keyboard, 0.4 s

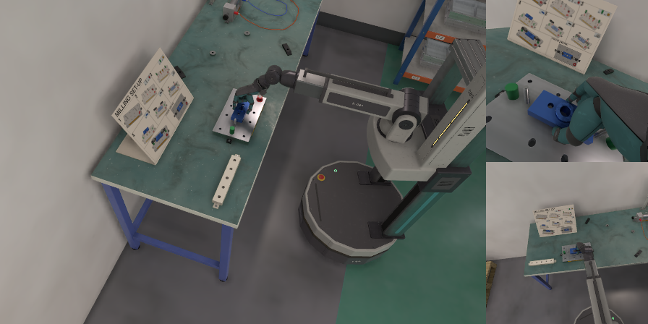R 84 1359 1201, -10 94 -32, -95 0 32, 28, tips 16 12 122, 15 78 123, 7 33 70, -8 29 64, -17 31 56. Base. Camera 1415, 6 83 55, 100 -7 0

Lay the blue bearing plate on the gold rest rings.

> r9 z8 thumb -1 -7 -1 index 0 9 -1 middle 0 0 5 ring 1 0 3 little -1 0 2
